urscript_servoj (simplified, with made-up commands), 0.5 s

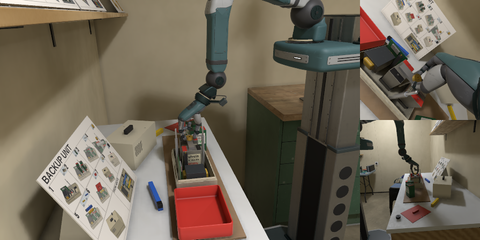R joints -1 59 119 -35 -2, 533 25 145, 0 -3 -100, 100 6 0, 11, tips 16 29 124, 15 67 124, 7 44 69. Torso joints 952. Camera 785 1007 587, -20 -92 -35, -97 23 -5
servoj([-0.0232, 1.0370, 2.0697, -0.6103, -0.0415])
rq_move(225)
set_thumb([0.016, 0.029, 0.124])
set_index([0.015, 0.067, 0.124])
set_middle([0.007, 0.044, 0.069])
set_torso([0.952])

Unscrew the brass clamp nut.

rq_move(255)
set_thumb([0.011, 0.046, 0.120])
set_index([0.020, 0.051, 0.121])
